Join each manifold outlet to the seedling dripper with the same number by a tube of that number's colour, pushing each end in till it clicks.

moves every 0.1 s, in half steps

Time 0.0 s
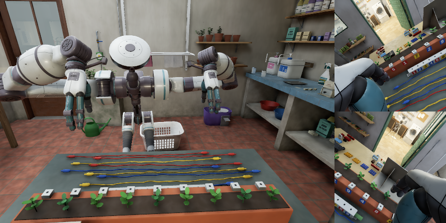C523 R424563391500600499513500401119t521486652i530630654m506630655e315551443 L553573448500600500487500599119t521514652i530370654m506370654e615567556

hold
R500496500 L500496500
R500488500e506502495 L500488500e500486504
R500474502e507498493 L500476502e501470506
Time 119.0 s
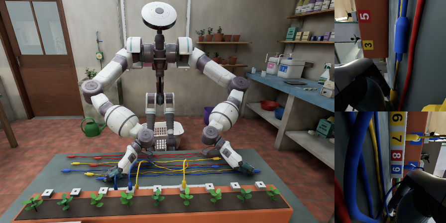C523 R433645399416553486507485401000t516541653i525568656m508554593e390572493 L604646412585552494497516599000t519452653i524430656m509446592e620573525

R496492498 L502490500
R498476498i500497499 L502474498
R498464498t504507499i501495499m500500499 L500460498i502508497m500500499
R500470500m500500498 L500468500
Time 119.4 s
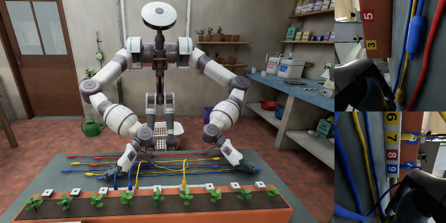C523 R433642398416553486507485401000t520541653i525562654m508554593e388570493 L604642412585552494497515599000t519452653i524431656m509446590e622571525

Rt501507499i500496499m500500497 Lm500500499e504488498
R500500500t501506498i501495498m500500497 Li501508498m500500499
Rt501508498i501493498m500500497
Rt501509498i501492497 L500502500m500500499
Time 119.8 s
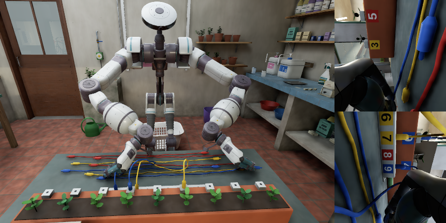C523 R433639398416553486508485401000t521545652i526561654m509555589e388569493 L604640412585552494497515599000t520452654i525431656m509446589e622569525

Rt501510498i501491497
Rt502510497i502490496m500500499
R500500502t502511497i502489496
Rt502514496i503487495m500500499
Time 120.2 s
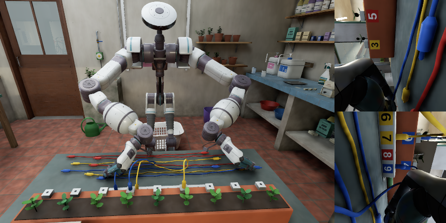C523 R433639399416553486507485401000t521546653i526561654m509555588e388569493 L604639412585552495497515599000t520453654i525432656m509446588e622569525

Rt502515496i502486495
Rt502516495i502485494m500500499
R500500500t502516494i502484493 L500500500
Rt503518494i503484493m500500499
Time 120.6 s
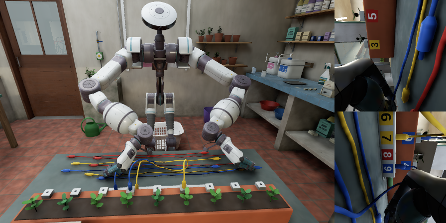C523 R432639399416553486507485401000t521547653i527560654m509555587e388569493 L604640412585552495497515599000t520453654i525432656m509446588e622569525

Rt503519493i502483492
Rt502519494i499482492m500500499
Rt503520493i502480491
R500498500i504480491
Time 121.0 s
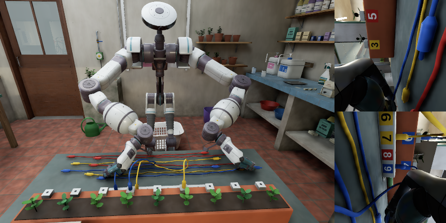C523 R433639399416553486507485401000t520547653i526560654m509555586e388569493 L604639412585552495497515599000t520453654i525432656m509446588e622569525

R500486504500498500500t503514495i502488495m500500501
R499476506500496500500t502503498i500503499m500500504
R497492508500494500500t501495500i498513501m500500507
R497516510500494500500t501494501i498514501
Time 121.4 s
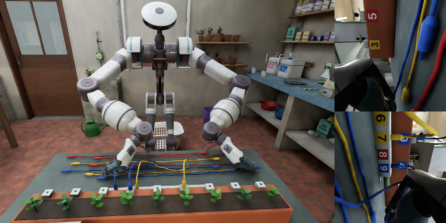C523 R432636399417553484509485402000t520548652i525563654m509554588e385568494 L604639412585552495497515599000t520453654i525432656m509446588e622569525

R499522508t501494501i498513501
R500508502500498500500i499509500
hold
R500500500
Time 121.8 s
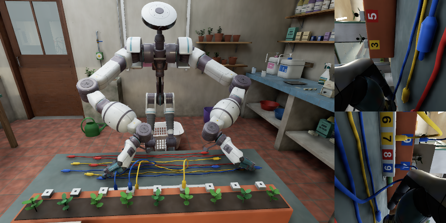C523 R432639400417553481512485402004t521542653i523578654m509555593e384569495 L604640412585552495497515599000t520453654i525432656m509446588e622569525

Ri500500501
hold
Ri500498500
Ri500497499
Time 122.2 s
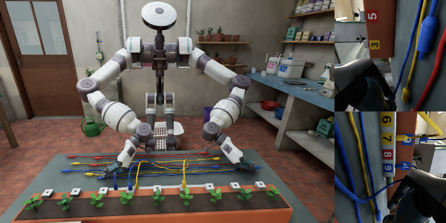C523 R432639400417553482512485402004t521542653i524578655m509555593e384569495 L604640412585552495497515599000t520453654i525432656m509446588e622569525

R502502500i500497499
R506516497i500497500
R507530493
R507526487
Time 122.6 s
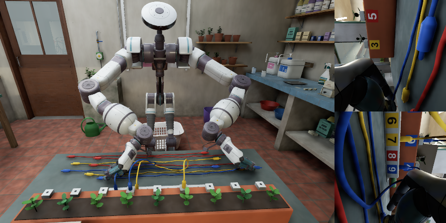C523 R433643400417553482512485402003t521542653i524574655m509555593e386571495 L604640412585552495497515599000t520453654i525432656m509446588e622569525

R505512484e515500493
R503506486
R501508488
R499512494
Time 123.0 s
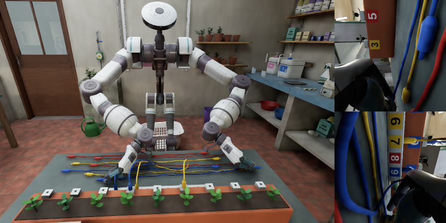C523 R434644397417553482512485402003t521541653i524574655m509555593e389571493 L604639412585552495497515599000t520453654i525432656m509446588e622569525

R500512496t501500500i500501500
hold
hold
hold
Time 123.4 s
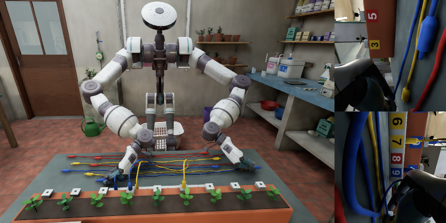C523 R434645397417553482512485402003t519541653i524575655m509555593e390572493 L604639412585552495497515599000t520453654i525432656m509446588e622569525

Rt504501501
hold
R498506500t503503500i500497500
R498508500t503506500i501496500
Rt503506500i501496500
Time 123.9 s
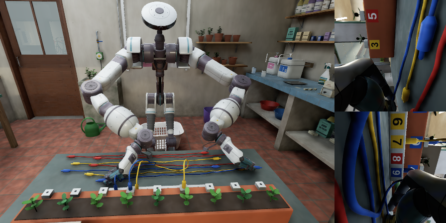C523 R434645397417553482512485402000t518543653i524573655m509555593e390572493 L604639412585552495497515599000t520453654i525432656m509446588e622569525

Rt503506500i500495500
R498508500t503506500i500495500
Rt503501500i500498500
R498504500t503509498i501492498m500500499
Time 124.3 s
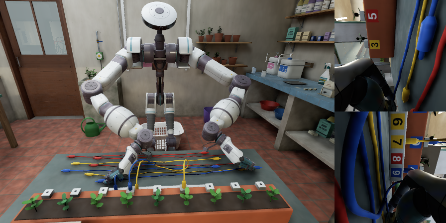C523 R434645397417552481512485402000t519547654i524571656m509555593e390572493 L604639412585552495497515599000t520453654i525432656m509446588e622569525

R498496500i501491497m500500498
R498482500m500500497
R498464500
R500462500m500500498
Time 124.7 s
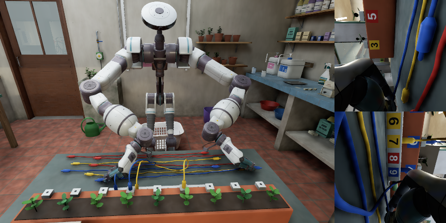C523 R434643397417553482512485402000t520548654i524569655m509555591e388570494 L604640412585552495497515599000t520453654i525432656m509446588e622569525

R500478500i501493498
Rm500500498
hold
hold
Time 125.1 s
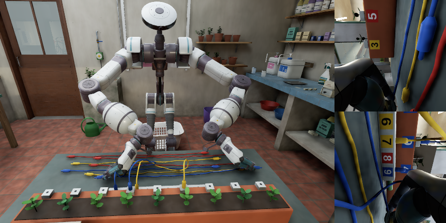C523 R434639397417553481512485402000t520548654i524569655m509555589e387569493 L604640412585552495497515599000t520453654i525432656m509446588e622569525

hold
hold
R501480512e488484499 L499478512
R503456528500500496500e472474503 L496456524498500504500
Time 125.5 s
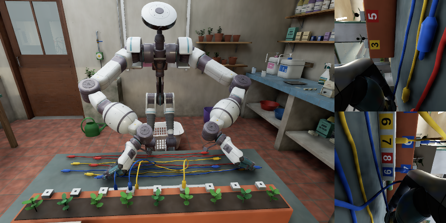C523 R434639397417553482512485402000t520548654i524569655m509555588e386569493 L604639412585552495497515599000t520452654i525432656m509446588e623569525

R501432550497502488500t502508498e447470515 L496434545495500512500t502492498
R500426572492502479500e430476526 L496428563490498519500
R498432591484502475500e423484537 L495430579482498522500
R497442601478502476500i501492498e428494545 L492442585476498522500
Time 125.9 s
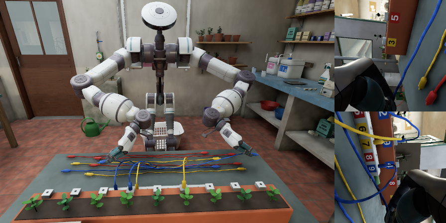C523 R434624411424562478510477403000t520549654i524570656m509555588e373563498 L602625424578561490495522597000t520452654i525431656m509446588e634562536

R497456605476502478500m500500501e434504548 L494454591472498523500i501508497m500500501
R500464606476502476500e440508548 L492464591472498523500
R501468602476502476500t502509498e448510547 L490470587472500523500t502491498
R504460592474502474500i501492497e456508544 L483466580472500525500
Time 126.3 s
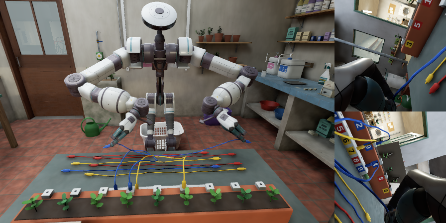C523 R435617431436569466504460409000t520548654i524569656m509555589e360564508 L600617442568570477490540591000t520452654i525431656m509446589e645558552

R509456578473502472500e463506537 L478464566470500525500
R514456563473500472500e471508531 L473464553470500525500
R520452542473498472500e480506522 L467464535470502525500
R522450524475498472500e485504515 L464462519472504527500
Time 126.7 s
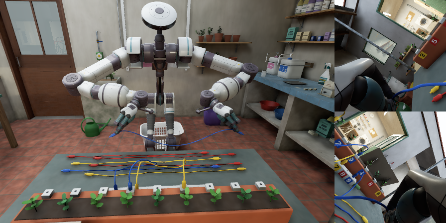C523 R437609444449573454496445417000t520549654i524570656m509555589e354565515 L595610452556574463483554582000t520451654i525430656m509446589e650555563

R523454508477498472500e491502511 L462466505474504528500
R524460498479498470500e493504511 L461468495477504530500
R527464486479496468500e495504509 L459472486477506530500
R532468475481494466500e500506504 L454478478479506530500
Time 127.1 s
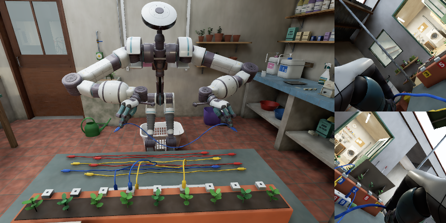C523 R443599444466574442485434426000t520549654i524570656m509555589e352566517 L586603452539576448473564572000t520451654i525430656m509446589e650554565

R541470462485494465500m500500499e508508495 L445478467481506534500m500500499
R548470452491494465500e515508487 L436474458485506535500
R555474439495494464500e524508480 L427478446489508535500
R558478431497494464500e530510475 L422480439493508535500
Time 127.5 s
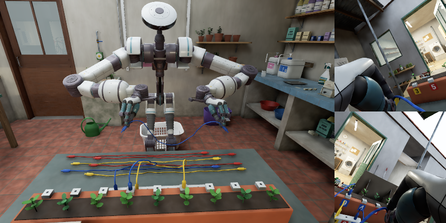C523 R454592434490574434469434431000t520549654i524570656m509555588e355567515 L571598443515576436459563566000t520451654i525430656m509446588e647559559

R561480422497494466500e538510471 L420482433495506533500
R561484420497496470500e543512468 L421484431497504530500
R559486416499496472500m500500501e547510466 L423486427497504528500
R556488413505496471500e549508463 L427488424501504528500m500500501
